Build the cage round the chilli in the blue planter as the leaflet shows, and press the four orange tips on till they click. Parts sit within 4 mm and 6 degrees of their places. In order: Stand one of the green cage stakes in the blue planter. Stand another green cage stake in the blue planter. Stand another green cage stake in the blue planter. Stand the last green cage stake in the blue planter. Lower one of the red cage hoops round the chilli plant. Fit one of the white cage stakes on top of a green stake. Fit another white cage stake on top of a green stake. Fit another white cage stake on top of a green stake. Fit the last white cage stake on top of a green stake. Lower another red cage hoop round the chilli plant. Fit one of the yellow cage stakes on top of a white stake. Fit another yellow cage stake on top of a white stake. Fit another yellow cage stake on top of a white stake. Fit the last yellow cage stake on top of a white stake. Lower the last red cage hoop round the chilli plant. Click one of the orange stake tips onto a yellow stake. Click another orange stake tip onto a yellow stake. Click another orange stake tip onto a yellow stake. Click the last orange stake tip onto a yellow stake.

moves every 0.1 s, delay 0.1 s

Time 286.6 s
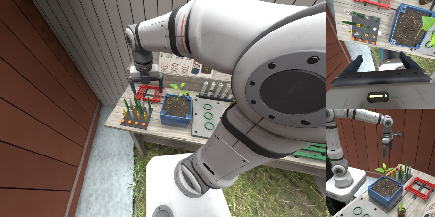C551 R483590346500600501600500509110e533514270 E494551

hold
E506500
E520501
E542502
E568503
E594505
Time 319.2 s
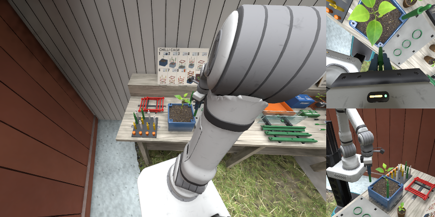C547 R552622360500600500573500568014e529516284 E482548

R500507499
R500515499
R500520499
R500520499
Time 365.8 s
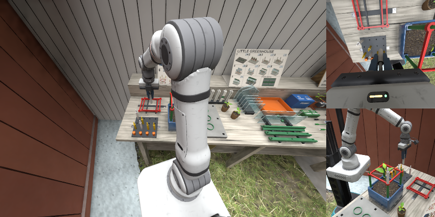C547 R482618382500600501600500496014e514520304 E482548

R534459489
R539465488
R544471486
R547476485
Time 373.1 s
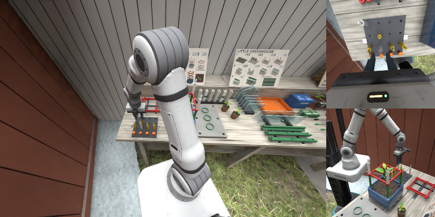C547 R460650362500600499600500496031e499525309 E482548

R500507499
R501515499
R501523499
R501528499
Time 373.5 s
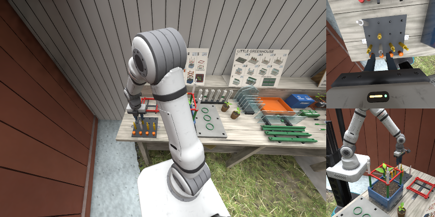C547 R460653361500600500600500496031e498526311 E482548

R500530499
R500529500
R500523500
R500517500
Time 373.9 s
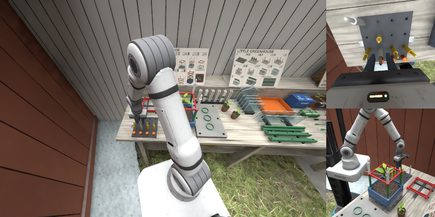C547 R460665361500600499600500496031e493531318 E482548

R500508500
R500503499
hold
R500500500500500500469
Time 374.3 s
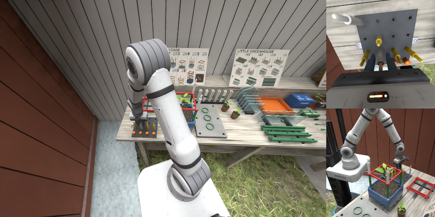C547 R460669361500600500600500496031e491534320 E482548

hold
hold
hold
hold
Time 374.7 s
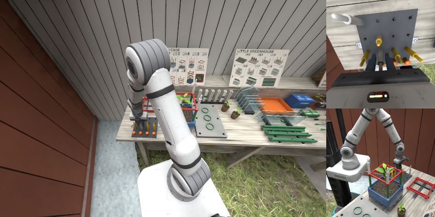C547 R460670361500600499600500496021e491534320 E482548

hold
hold
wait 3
R500491500
R500481500
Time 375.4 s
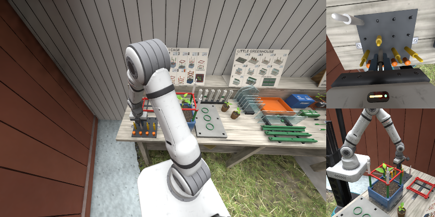C547 R460669361500600499600500496014e491534320 E482548

R502468500
R503459502
R507452505
R512449509
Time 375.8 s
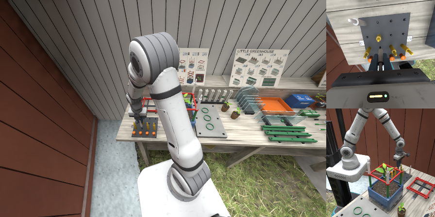C547 R461657361500600500600500496014e497528313 E482548

R518449512
R522452515
R526455518500499499500
R530458521
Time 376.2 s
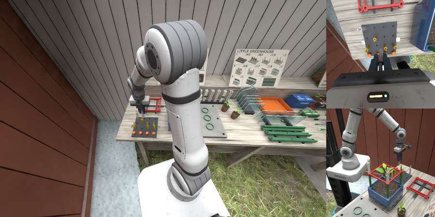C547 R468636366500600500600500495014e507521304 E482548

R533461522
R534463523500500500500
R535465524
R537466525
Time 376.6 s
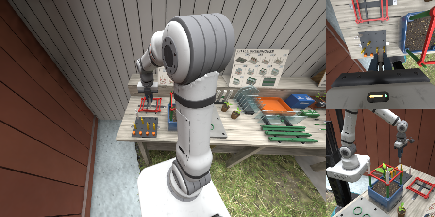C547 R482619375500600500600500496014e515519299 E482548

R538468526500499500500
R538469526
R539471527
R539473527
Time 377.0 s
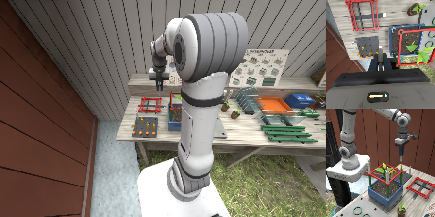C547 R498605386499600499600501497014e519519300 E482548

R536481524
R531491520
R520503514
R510510507
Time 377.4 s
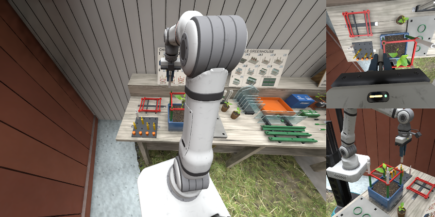C547 R513596396500600499600500497014e522520306 E482548

R503508502
R501503500
hold
hold
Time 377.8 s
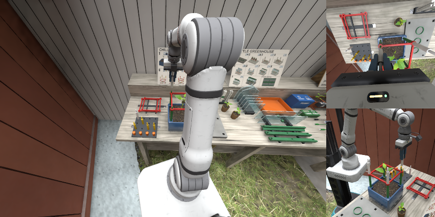C547 R516599398500600500600500497014e523521308 E482548

R499506499500499500500
R499513499
R499517499
R500517500
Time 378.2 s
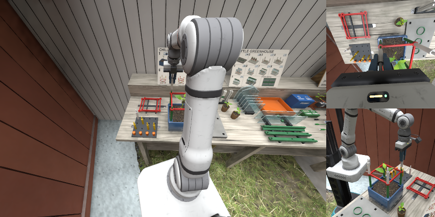C547 R515603398500600500600500498014e523521308 E482548

R500515499
R500512500
R500510500
R500509500
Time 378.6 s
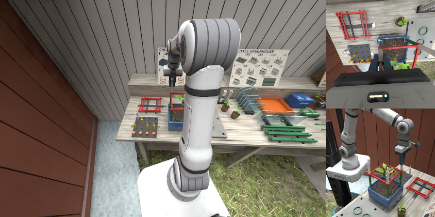C547 R515609398500600500600500498014e523522310 E482548

R500505500
hold
hold
R500500500500500500517
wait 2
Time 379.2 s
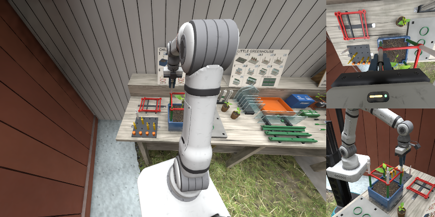C547 R515611398500600500600500498014e523522311 E482548

hold
hold
hold
R500496500
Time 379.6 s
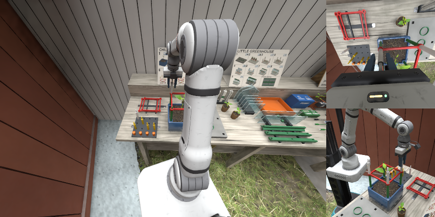C547 R515611398500600500600500498031e523522311 E482548

R500488500
R500478500
R500470500
R499465499
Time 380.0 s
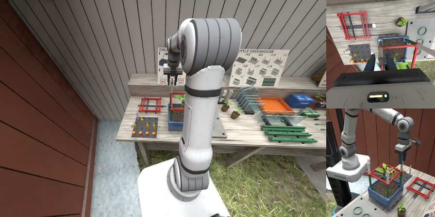C547 R515604398500600500600500498031e523522309 E482548

R497462499
R489466498
R477476496
R464491494500501500500
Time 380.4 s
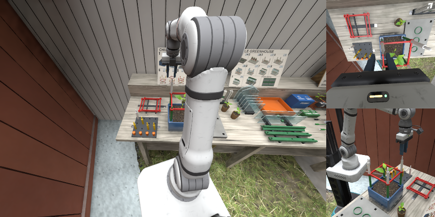C547 R512590397500600500600500498031e522520306 E482548

R455504492
R452514491
R452520491
R453524491
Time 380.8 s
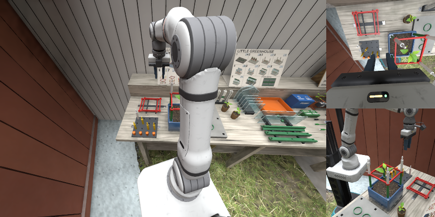C547 R493592394500600500600500497031e518520305 E482548

R453525492
R454527492500501500500
R456530492
R459532492
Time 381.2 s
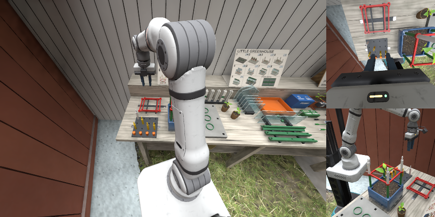C547 R473604390501600500600499496031e511522308 E482548

R462535493
R466540493
R470544494
R475546495
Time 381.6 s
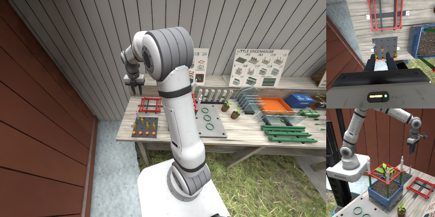C547 R458620388501600500600499496031e503526313 E482548

R480548496
R486548497
R492546498500501500500
R496537499
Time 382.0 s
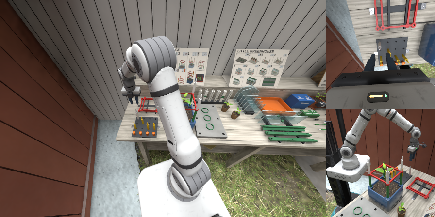C547 R450640386501600499600499496031e495532320 E482548

R498526499
R500514499
R500505500
hold
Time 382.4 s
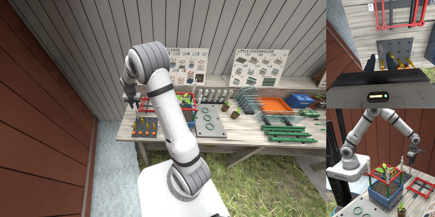C547 R449650386501600499600499496031e491536325 E482548

R500500500
hold
R500503499
R500509499
R501517499
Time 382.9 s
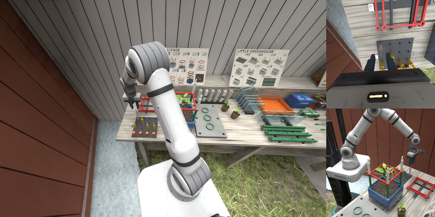C547 R449650386501600500600499496031e491537325 E482548

R501525499
R501529499
R500529499
R500525500
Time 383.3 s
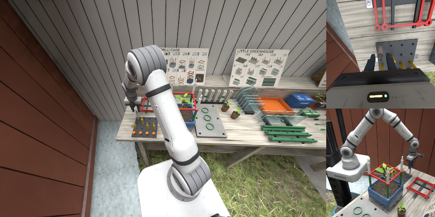C547 R449660386501600499600499496031e488540329 E482548

R500519500
R500512500
hold
hold
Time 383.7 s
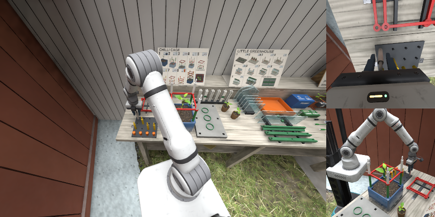C547 R449669386501600499600499496031e486544332 E482548

R500499500501500500469
hold
hold
hold
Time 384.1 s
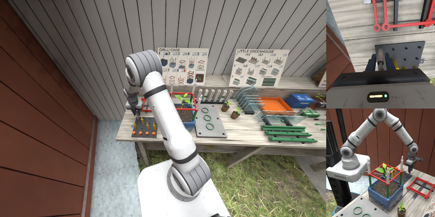C547 R449669386501600500600499496021e486544332 E482548

hold
hold
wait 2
R500491500
R501481500
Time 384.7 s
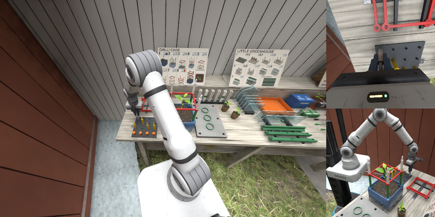C547 R449669386501600500600499496014e486544332 E482548

R502468499
R504459498
R511452496
R519450493
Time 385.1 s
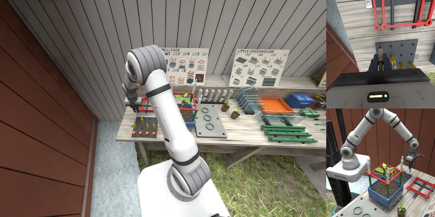C548 R450657385500600501600500496014e490538327 E482548

R525451490499499500500
R530454488
R534457487
R536460486
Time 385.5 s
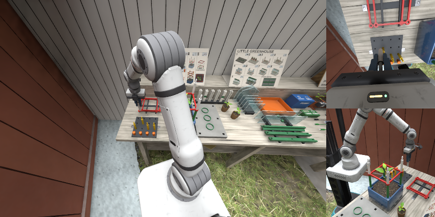C547 R460636381500600500600500497014e501527315 E482548

R538462486
R540464485500499500500
R542465485
R542466484
